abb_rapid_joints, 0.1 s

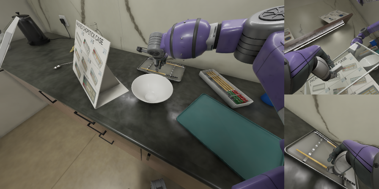R joints 131 36 -114 85 57 -76 100, 657 -244 217, 7 -6 -100, 75 -66 9, 13, tips 14 33 125, 24 61 125, 7 61 125, -10 40 66. L joints 91 48 -5 77 114 -91 -42, 538 280 482, 24 -61 -76, -27 71 -65, 7, tips 16 -33 125, 21 -55 125, 4 -55 125, -12 -53 121. Torso joints 371. Base. Head -14 49. Camera 180 -19 556, 64 -16 -75, -25 -97 0
T_ROB_R: MoveAbsJ [131.4,35.9,-114.2,85.5,56.6,-76.1,99.6], vmax, fine, tool0;
T_ROB_R: g_MoveTo 12.7;
T_ROB_R: Set_thumb [14.5,33.0,124.7];
T_ROB_R: Set_index [23.9,60.7,125.3];
T_ROB_R: Set_middle [6.8,60.8,125.4];
T_ROB_R: Set_ring [-9.8,40.0,65.8];
T_ROB_L: MoveAbsJ [91.3,48.5,-5.4,76.8,114.4,-91.4,-41.5], vmax, fine, tool0;
T_ROB_L: g_MoveTo 7.2;
T_ROB_L: Set_thumb [15.6,-32.9,124.7];
T_ROB_L: Set_index [20.9,-55.5,125.4];
T_ROB_L: Set_middle [4.2,-54.7,124.7];
T_ROB_L: Set_ring [-12.4,-53.0,121.0];
Set_torso [370.8];
Set_base [0.0,0.0,0.0];
Set_head [-14.4,48.7];

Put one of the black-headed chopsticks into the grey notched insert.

T_ROB_R: MoveAbsJ [131.4,36.0,-114.2,85.5,56.5,-76.0,99.6], vmax, fine, tool0;
T_ROB_R: g_MoveTo 12.6;
T_ROB_R: Set_thumb [14.5,32.8,124.8];
T_ROB_R: Set_index [23.9,60.1,125.4];
T_ROB_R: Set_middle [6.8,60.3,125.4];
T_ROB_R: Set_ring [-9.8,40.0,65.9];
T_ROB_L: g_MoveTo 0.0;
T_ROB_L: Set_thumb [14.8,-48.8,119.7];
T_ROB_L: Set_index [20.3,-46.1,122.0];
T_ROB_L: Set_middle [3.7,-51.6,123.6];
T_ROB_L: Set_ring [-12.3,-51.8,120.0];
Set_base [0.0,0.1,0.0];
Set_head [-14.3,48.7];
